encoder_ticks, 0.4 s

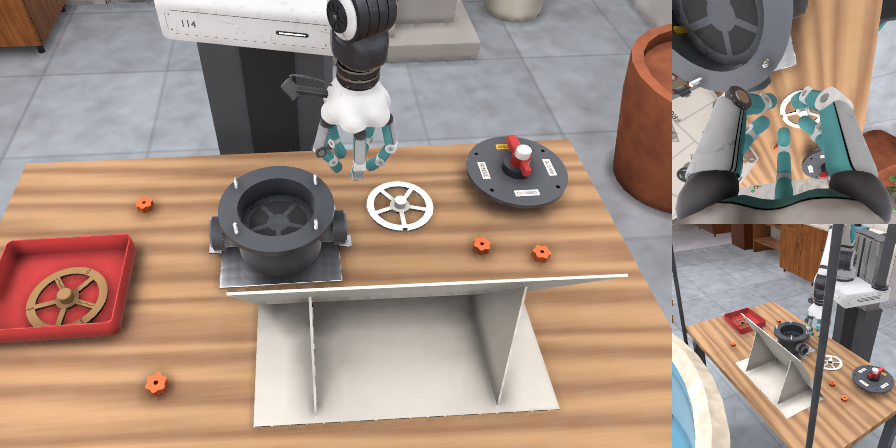R joints -44 17 131 -1 32 -79, 345 268 146, 1 -1 -100, -56 83 -1, 39, tips 0 -27 147, 26 -8 146, 16 22 147, -16 22 147, -26 -8 147. Torso joints 726. Camera 969 345 724, -64 -11 -76, -17 99 1
1553,2242,3534,2035,2415,1145,39,0,-27,147,26,-8,146,16,22,147,-16,22,147,-26,-8,147,726

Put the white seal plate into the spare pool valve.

1421,2353,3468,2047,2369,1266,39,0,-27,147,26,-9,147,17,22,147,-17,22,147,-26,-8,147,726
